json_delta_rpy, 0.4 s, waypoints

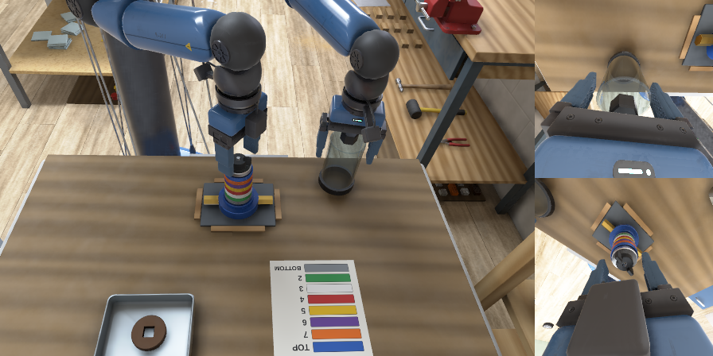R 561 -85 157, 0 0 -100, 29 -96 0, 62. L 634 127 108, 0 0 -100, -71 -70 0, 92. Base. Camera 950 -356 653, -49 43 -76, 61 79 6

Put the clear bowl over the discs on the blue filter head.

{"right": {"position": {"x": 0.0, "y": -0.5, "z": 0.1}, "rotation": {"roll": 0.0, "pitch": 0.0, "yaw": -0.1}}, "left": {"position": {"x": 0.0, "y": -0.3, "z": -12.7}, "grip": 0.65}}
